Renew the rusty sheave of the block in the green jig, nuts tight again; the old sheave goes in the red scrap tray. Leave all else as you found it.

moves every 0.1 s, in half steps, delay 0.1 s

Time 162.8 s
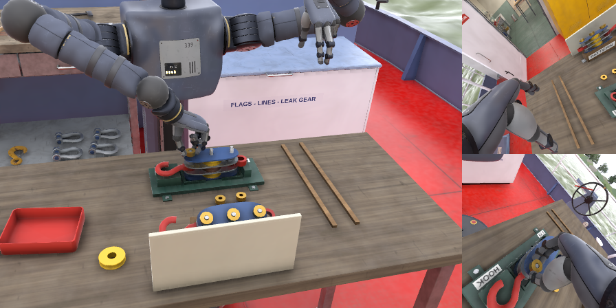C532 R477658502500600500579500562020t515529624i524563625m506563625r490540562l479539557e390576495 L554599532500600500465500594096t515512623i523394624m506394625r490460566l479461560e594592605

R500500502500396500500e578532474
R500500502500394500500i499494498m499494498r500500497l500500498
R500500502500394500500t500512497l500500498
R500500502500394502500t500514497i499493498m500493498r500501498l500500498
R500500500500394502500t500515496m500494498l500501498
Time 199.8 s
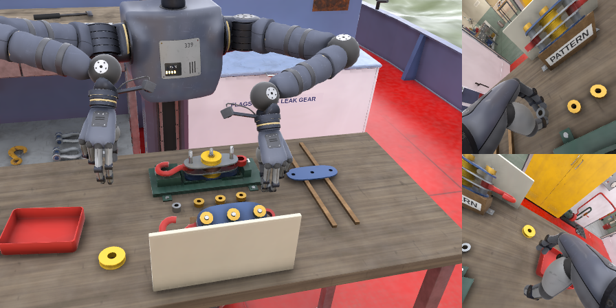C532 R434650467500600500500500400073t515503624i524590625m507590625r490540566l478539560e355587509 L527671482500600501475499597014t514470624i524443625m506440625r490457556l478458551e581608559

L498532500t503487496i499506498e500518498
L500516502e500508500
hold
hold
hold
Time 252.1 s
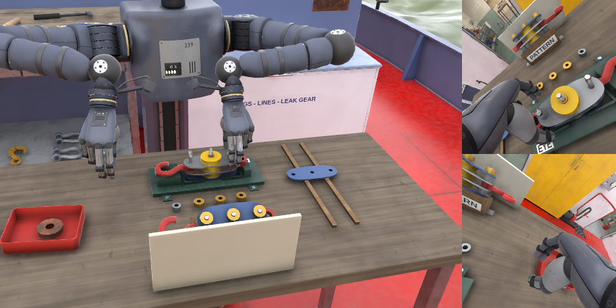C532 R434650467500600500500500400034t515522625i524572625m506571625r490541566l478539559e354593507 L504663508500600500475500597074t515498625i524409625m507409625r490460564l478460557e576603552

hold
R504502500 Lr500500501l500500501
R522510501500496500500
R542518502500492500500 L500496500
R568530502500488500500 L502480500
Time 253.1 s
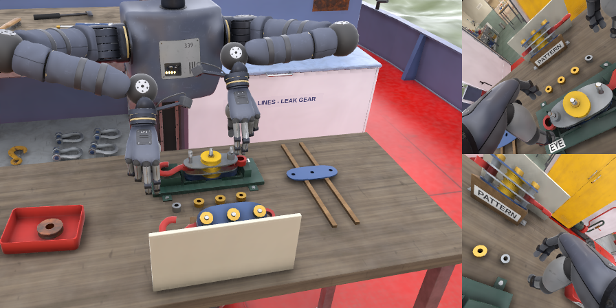C532 R460662468499600500516500401035t515522625i524572625m506571625r490541566l478539559e375592494 L508653508500600499475501597076t515499624i524408625m507408625r490460566l479461560e578598557

R560544501500486498500 L596506506e555512593
R532538502500492498500 L598518506e552522597
R510522501498496500500 L594528505e543530593
L594532503498502498500e533530590
L594534503
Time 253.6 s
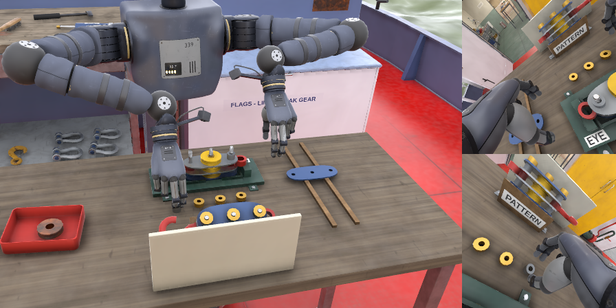C532 R471671468500600500525500403035t515522625i524572625m506571625r490541566l478539559e388596488 L533656509500600499475501597076t515499624i524408625m507408625r490460566l479461560e591602580

L594534505
L592532505
L586530503
L566524502
L544516503
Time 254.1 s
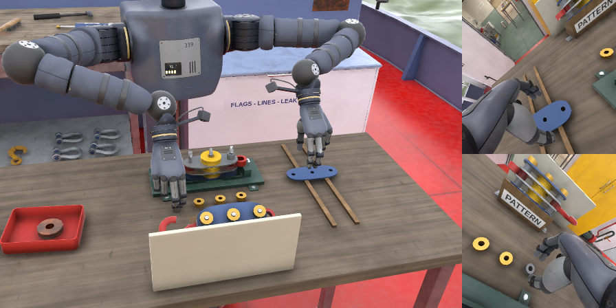C532 R471671468500600500525500403035t515522625i524572625m506571625r490541566l478539559e388596488 L557665510500600499476501597076t515499624i524408625m507408625r490460566l479461560e596609601

L522508501
hold
hold
hold
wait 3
L498498498
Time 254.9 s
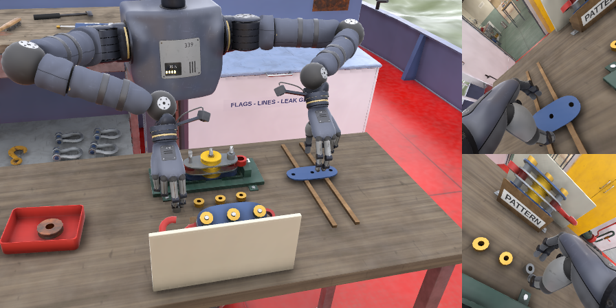C532 R471671468500600500525500403035t515522625i524572625m506571625r490541566l478539559e388596488 L562666510501600498476502597076t515499624i524408625m507408625r490460566l479461560e596610604

hold
L500500500
hold
R500502500
R500514500
R500528500
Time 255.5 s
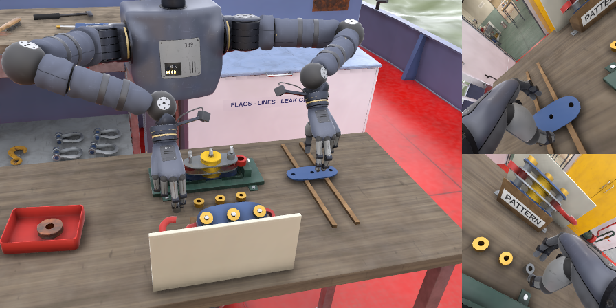C532 R471671468500600500525500403035t515522625i524572625m506571625r490541566l478539559e388596488 L561666510501600498476502597076t515499624i524408625m507408625r490460566l479461560e596610604

R500532500
R500526500
R500514500
hold
hold
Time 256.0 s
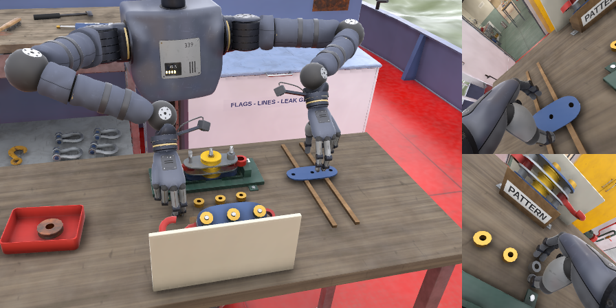C532 R471677468500600500525500403035t515522625i524572625m506571625r490541566l478539559e389600487 L561666510501600498476502597076t515499624i524408625m507408625r490460566l479461560e596610604

Rt500505500i500496500m500496500
Rt500506500i500495500m500495500
Rt500506500i500495500m500495500
Rt500505500i500495500m500495500
Rt500505500i500495500m500495500
Rt500505500i500495500m500495500
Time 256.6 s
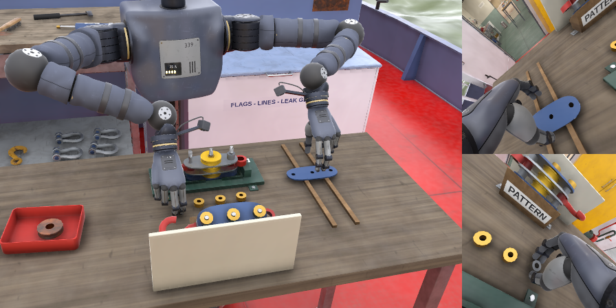C532 R471677468500600500525500403021t515529625i524565626m506564625r490541566l478539559e389600487 L561666510501600498476502597076t515499624i524408625m507408625r490460566l479461560e596610604

Rt500505500i500494500m500495500
Rt500502500i500499500m500499500
Rt500507498i499498499m500498499r500500499
Rt501511496i499496498m500497498r500500497l501500498
Rt501513496i499494498m500495498
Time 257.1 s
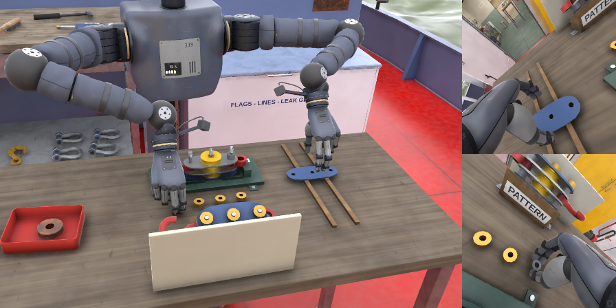C532 R471677468500600500525500403016t515532625i524563626m506562626r490541565l478539559e389600487 L561666510501600498476502597076t515499624i524408625m507408625r490460566l479461560e596610604

R500496500r500500497l501501497
R500492500i499493498m500494498r500500497
Rl501501498
Rr500500497l500500498
hold
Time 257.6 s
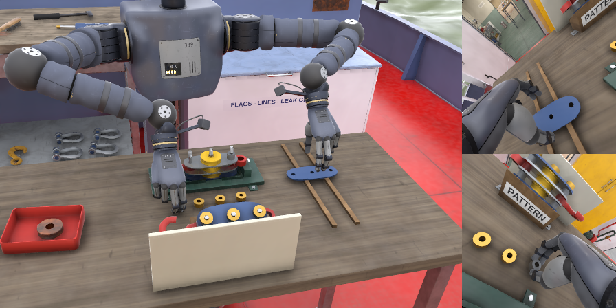C532 R471676468500600500525500403014t515533624i524562626m507561625r490541561l479540555e389599487 L561666510501600498476502597076t515499624i524408625m507408625r490460566l479461560e596610604

Rr500501497l500500498
R500496502
R500484502r500501497l500501498
R500468502
R502448508
R503434520r500501499l500501499
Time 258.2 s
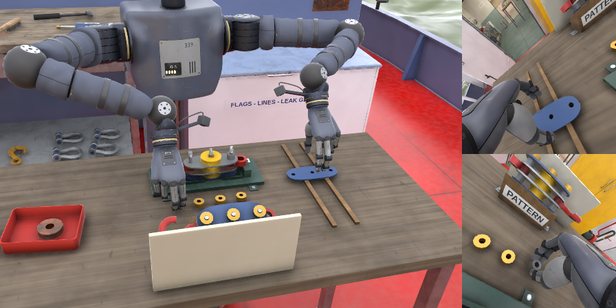C532 R471673468500600500525500403014t515533624i524562626m507561625r490542557l478541552e388598488 L561666510501600498476502597076t515499624i524408625m507408625r490460566l479461560e596610604

R506432540
R509436559e509454511
R510442571
R510448577
R511466579502500500500
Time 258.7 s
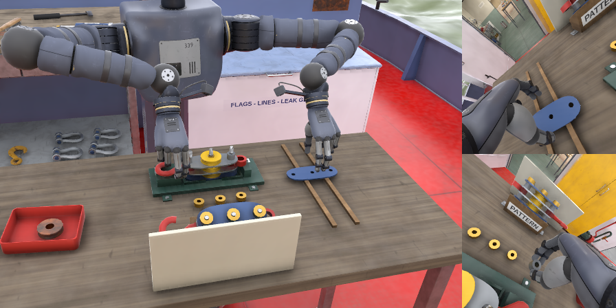C532 R473656480500600499525499403014t515533624i524562625m507561625r490542556l478542551e389587490 L561666510501600499476502597076t515499624i524408625m507408625r490460566l479461560e596610604

R512484577
R508494563
R506498542
R503500520
hold
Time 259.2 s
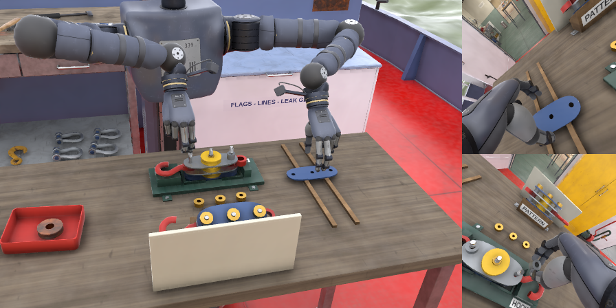C532 R475651498500600500525500403014t515533624i524562625m507561625r490542556l478542551e397582491 L562666510501600498476502597076t515499624i524408625m507408625r490460566l479461560e596610604

hold
R500500500
hold
hold
R505502512
R509504523
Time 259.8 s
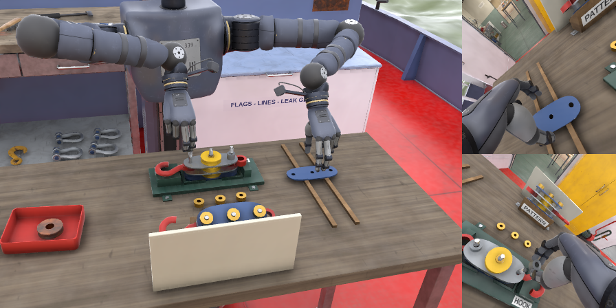C532 R475651499500600500525500403014t515533624i524562625m507561625r490542556l478542551e398582491 L561666510501600498476502597076t515499624i524408625m507408625r490460566l479461560e596610604

R509510521
R505516510
R500518502
R498514500
hold
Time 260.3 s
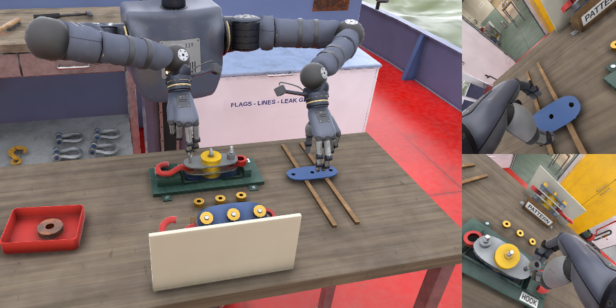C532 R477654502500600500525500403014t515533624i524562625m507561625r490542556l478542551e402583490 L562666510501600498476502597076t515499624i524408625m507408625r490460566l479461560e596610604

R500502500
hold
hold
R500508500
R500518500
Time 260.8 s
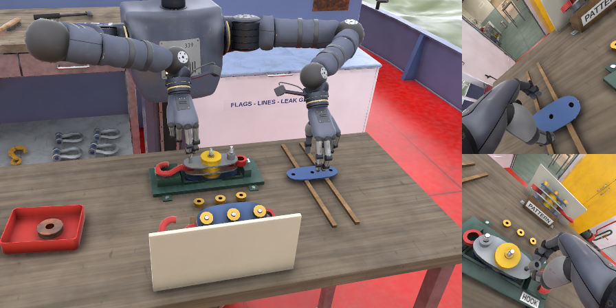C532 R477655502500600500525500403014t515533624i524562626m507561625r490542556l478542551e402583490 L561666510501600498476502597076t515499624i524408625m507408625r490460566l479461560e596610604

R500522500
R500518500
R500510502
hold
Rt502511497i498493498m499494497
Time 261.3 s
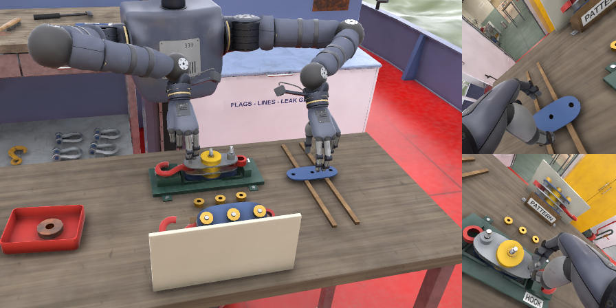C532 R477660502500600500525500403014t515533624i524562626m507561625r490542556l478542551e404586488 L561666510501600498476502597076t515499624i524408625m507408625r490460566l479461560e596610604

hold
R498502500
R498514500
R500524500
R500518500
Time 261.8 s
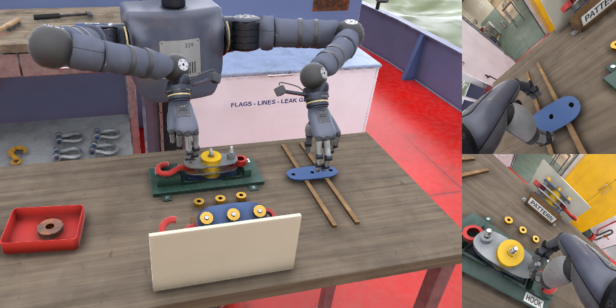C532 R477661502500600500525500403014t516533625i523562626m506560625r490542556l478542551e404587488 L561666510501600498476502597076t515499624i524408625m507408625r490460566l479461560e596610604

hold
hold
Rt500509498i500494499m500497499 L500512500
Rt500503499i500498499m500499499 L500528500e500500498
Rt500499500i500501500m500501500 L500540502500502500500
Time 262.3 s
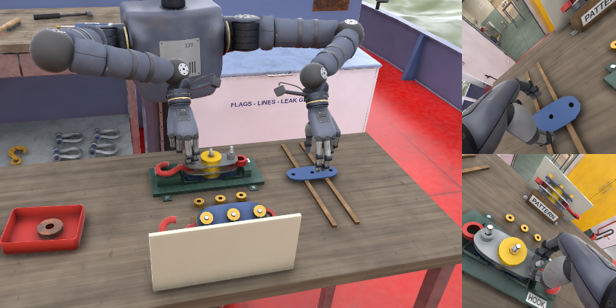C532 R477663502500600500525500403014t516533625i524563626m506560625r490542556l478542551e405588488 L561667510501600498476502597076t515499624i524408625m507408625r490460566l479461560e596610604

Rt500498500i499502500m500502500 L500542502
Rt500497500i499504500m500503500 L500540502
R500496502t500496500i500504500m500504500e502490502 L500528500
R500480500t500490500i500509500m500510501r500500503l501498502
R498462500t499491500r500499504l500499503 L500504500
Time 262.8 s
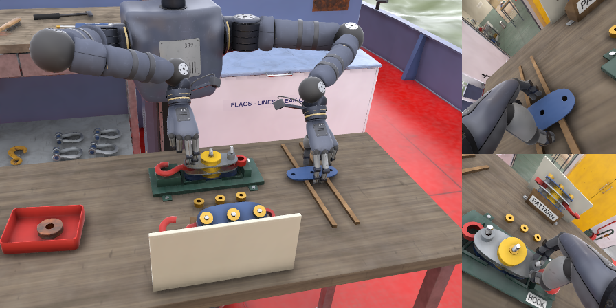C532 R477663502500600500525500403022t516529625i523566626m506564625r490542556l478542551e405588488 L562677510501600499477502597076t515499624i524408625m507408625r490460566l479461560e596612603

R487448489500502500500m500506500r500498507l501498506
R471446478500504500500i500501500r500500504
R448462459500508500500r500500504l500500503 L498498500
R427484442500512500500l500500502
R414496431500514500500m500501500l500500502
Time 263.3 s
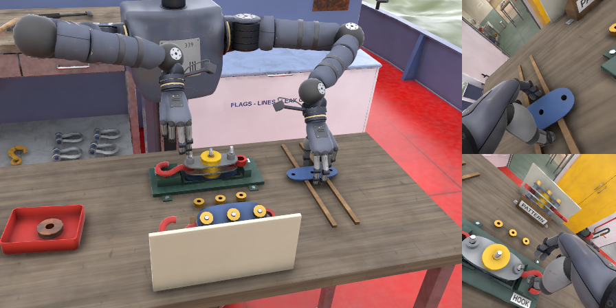C532 R471651497500600500522500402038t515520625i523573626m506573625r490541563l479539557e393582491 L562678510501600498477502597076t515499624i524408625m507408625r490460566l479461560e596612603

R414496431500514500500r500499502e394520532
R414496431500516500500e402520538
R416496431498516500500
R418496433498514500500
R420496435500514502500
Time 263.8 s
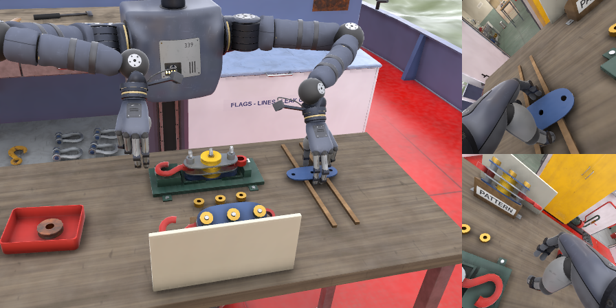C532 R448650479501600500508500400039t515520625i523573626m506574625r490540566l478539559e366589500 L561678510501600498477502597076t515499624i524408625m507408625r490460566l479461560e596612603

R437496448500510502500
R458498466500508500500
R479498483
R494500496
hold
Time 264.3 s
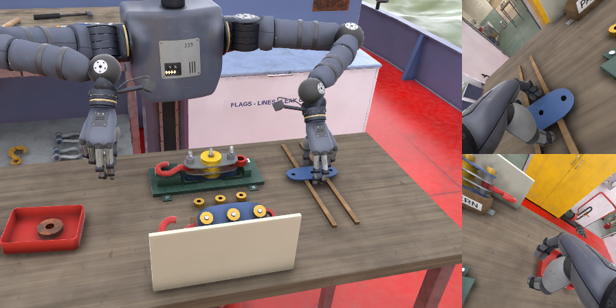C532 R434650467500600501500501400039t515520625i523573626m506574625r490540566l479539559e354594507 L561678510501600498477502597076t515499624i524408625m507408625r490460566l479461560e596612603

hold
hold
hold
Lt500495500i500506500m500505500
hold
Li500506500m500505500
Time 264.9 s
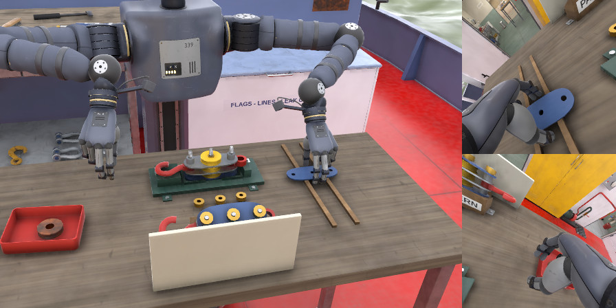C532 R434650467500600500500500400039t515520625i523573626m506574625r490540566l479539559e354594507 L561678510501600498477502597070t516496625i524411625m507410625r490460566l479461560e596612603

Lt499496500i500506500m500505500
Lt499496500i500506500m500505500
Lt500496500i500506500m500505500
Lt500496500i500501500m500505500
Lt500501500m500505500
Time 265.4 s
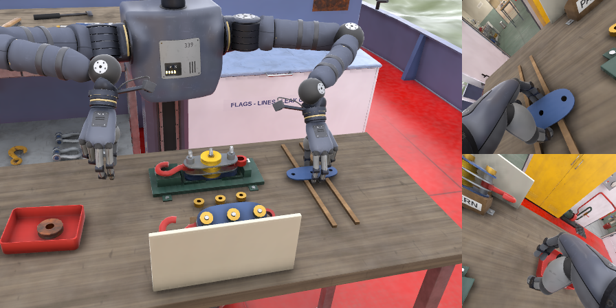C532 R434650467500600500500500400039t515520625i523573626m506574625r490540566l479539559e354594507 L561678510501600498477502597058t515491624i524419625m507418625r490460566l479461560e596612603

Lt500497500i499502500m500501500
Lt501489500i499506500m500504499r500500498l500499498
Lt501480498i499510499m499507498r500500497l501500497
Lt501478497i499510499m499509498l501500497
Lt501478497i499511499m500510498r500500497l501500497
L500498500i499512499m500511498r500500497
L500496500l500500498
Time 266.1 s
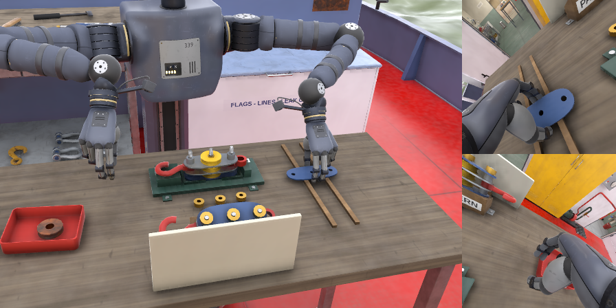C532 R434650467500600500500500400039t515520625i523573626m506574625r490540566l479539559e354594507 L561678510501600498477502597055t515489624i523420625m506420625r490460563l479461556e596612603

L500494500r500500497l500500498
L500494500
Lr500499497l500499498
L500496500
hold
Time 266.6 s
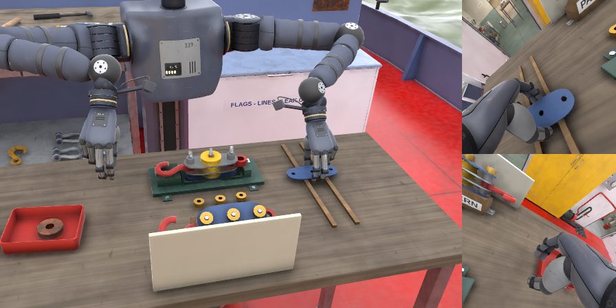C532 R434650467500600500500500400039t515520625i523573626m506574625r490540566l479539559e354594507 L562677510501600499477502597055t515489625i523420626m506420625r491460559l479460553e596612603

Lr499499499l500499499
L500492500
L500480500
L494464502t500479497r500499499l500499499
L486450501
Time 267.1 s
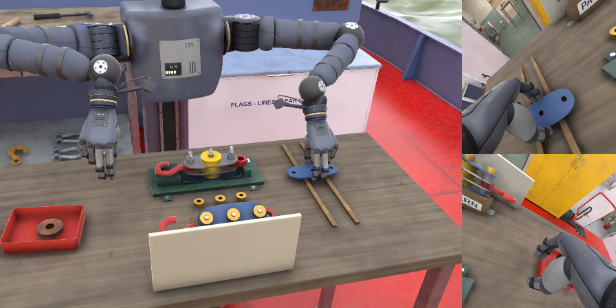C532 R434650467500600500500500400039t515520625i523573626m506574625r490540566l479539559e354594507 L562675510501600498477502597055t515489625i523420626m506420625r490458557l478459552e596612603

L472444502
L452444501
L438448502
L434450502500498500500e496474460
L432454502e493472452
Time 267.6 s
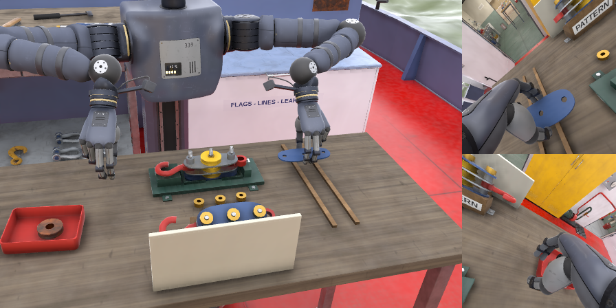C532 R434650467500600500500500400039t515520625i523573626m506574625r490540566l479539559e354594507 L552662510501600498477502597055t514490624i523420626m506420625r490458556l478458551e596608599

L428460502e489472443
L424470504
L422480503
L420488503
L420494503t502478497r500499500
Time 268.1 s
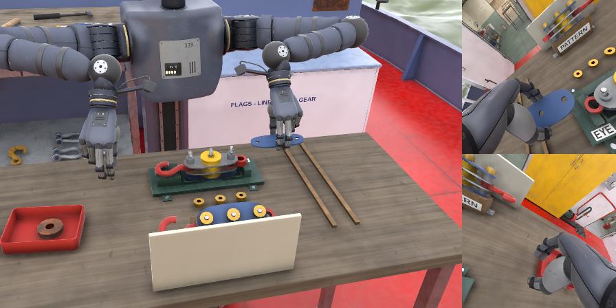C532 R434650467500600500500500400039t515520625i523573626m506574625r490540566l479539559e354594507 L533653511501600498476502597055t514490624i523420626m506420625r490458556l478458551e593602584

L430498502e470484430
L446498501e473484446
L468498502e480488467
L486498501
hold
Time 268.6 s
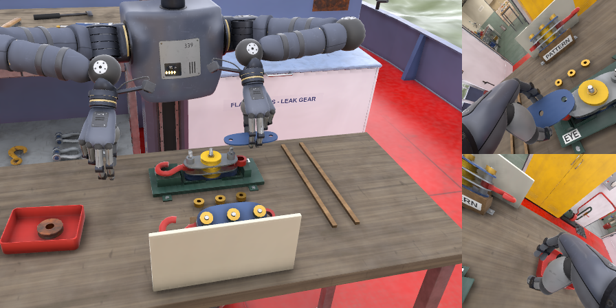C532 R434650467500600500500500400039t515520625i523573626m506574625r490540566l479539559e354594507 L517652512501600498476502597055t514490624i523420626m506420625r490457556l478458551e585598568

hold
hold
L478498495
L455498487
L435500482
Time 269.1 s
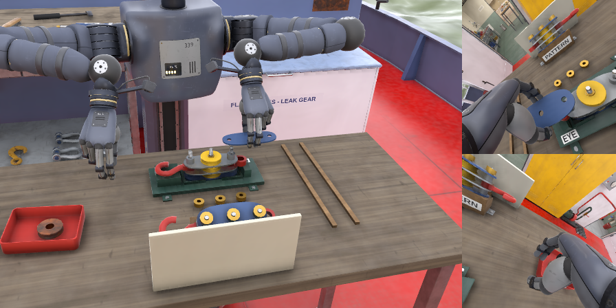C532 R434650467500600500500500400039t515520625i523573626m506574625r490540566l479539559e354594507 L515652511500600498476502597055t514490624i523420626m506420625r490457556l478458551e584597566

L425500478500498500500
L423500478e434490426
L427502480e438488436
L443506485
L463514490
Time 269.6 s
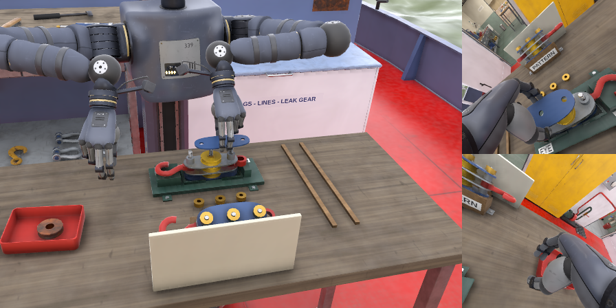C532 R434650467500600500500500400039t515520625i523573626m506574625r490540566l479539559e354594507 L496653506501600498475502597055t514490624i523420626m506420625r490457556l478458551e569595547

L482520497
L494520500
L500516500
L500514502t503478497
hold
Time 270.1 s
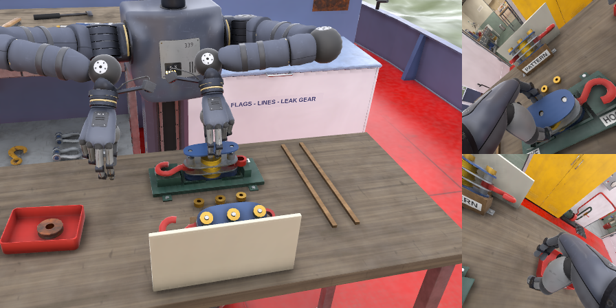C532 R434650467500600500500500400039t515520625i523573626m506574625r490540566l479539559e354594507 L491657504501600498475502597055t514490624i523420626m506420625r490457556l478458551e564598542

L500502500
hold
hold
hold
hold
L502510500
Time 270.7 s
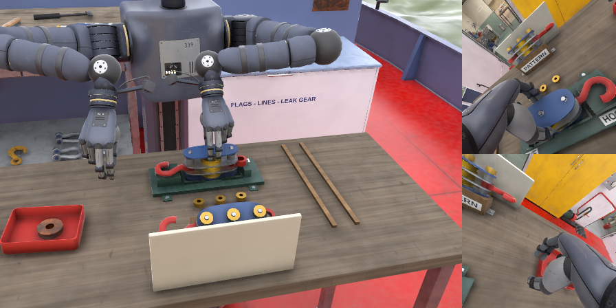C532 R434650467500600500500500400039t515520625i523573626m506574625r490540566l479539559e354594507 L491659504501600498475502597055t515490624i523420626m506420625r490457556l478458551e564599542

L500520500
L498516500
L496506500t501478497m500510498
L498502498
L502502496
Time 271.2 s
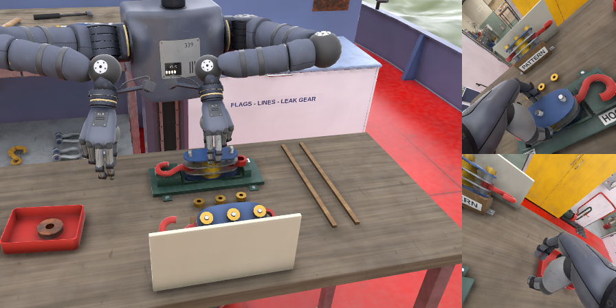C532 R434650467500600500500500400039t515520625i523573626m506574625r490540566l479539559e354594507 L491661504501600498475502597055t515490624i523420626m506420625r490457556l478458551e563601541

L504502498
L506502500
L504502502
L502502504
L498502504
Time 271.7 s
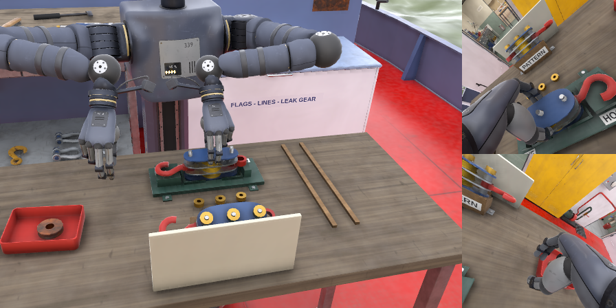C532 R434650467500600500500500400039t515520625i523573626m506574625r490540566l479539559e354594507 L491662504500600498475502597055t515490624i523421626m507420625r490457556l478458551e564601542

L496502504
L498500500
hold
L500500498
hold
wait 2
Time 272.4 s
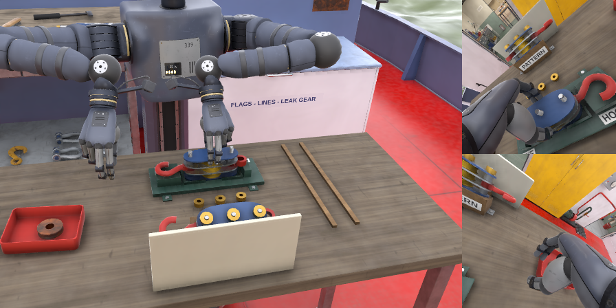C532 R434650467500600500500500400039t515520625i523573626m506574625r490540566l479539559e354594507 L491662504501600498475502597055t515490624i523421626m507420626r490457556l478458551e564601541

Lt500489499i500505499m500505499
Lt500501500i500501500m500501500
Lt500501500i500499500m500499500
Lt500502500i500497500m500497500
Lt500503500i500496500m500496500
Lt500507500i500491500m500491500r500501502l500501501
Lt500514500i500484500m500484500r500500504l501503503
Lt501517499i500482500m500479500r500501504l500501504
